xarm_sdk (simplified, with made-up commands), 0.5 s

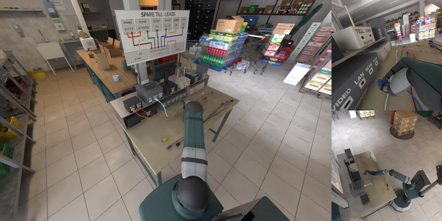R 740 -456 55, 82 8 -57, 11 -99 1, 0, tips 16 35 124, 16 58 125, 6 39 70. Base. Head -28 42. Camera 14 133 766, 65 -35 -67, -47 -88 0
arm.set_servo_cartesian([740.2, -455.9, 55.4, 178.7, -55.2, 7.4])
arm.set_gripper_position(0)
arm.move_thumb(15.8, 34.7, 124.1)
arm.move_index(15.8, 58.4, 125.2)
arm.move_middle(5.7, 38.8, 70.2)
base.move(0.0, 0.0, 0.0)
head.move(-28.1, 42.0)

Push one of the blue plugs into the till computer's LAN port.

arm.set_servo_cartesian([748.8, -453.5, 54.2, 178.7, -55.2, 7.9])
arm.move_thumb(17.9, 58.6, 114.2)
arm.move_index(20.3, 35.6, 115.3)
arm.move_middle(5.6, 39.4, 70.0)
base.move(0.3, 0.0, 0.0)
